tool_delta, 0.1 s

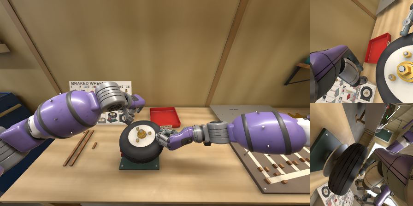R 22 363 296, -70 24 67, -67 9 -74, 8, tips 15 29 124, 15 62 125, 6 43 74, -10 40 66. L -94 329 390, -23 92 33, -65 11 -75, 9, tips 15 -30 125, 15 -64 125, 6 -44 74, -10 -40 66. Base. Head 0 34. Camera 1357, 0 57 82, 100 0 0

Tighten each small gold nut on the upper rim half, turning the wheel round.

R494526501513500507500t500500500i500501500m500500500r500500499 L500500500500500500499t499501500i500500500m500500500r500500500 B500500500
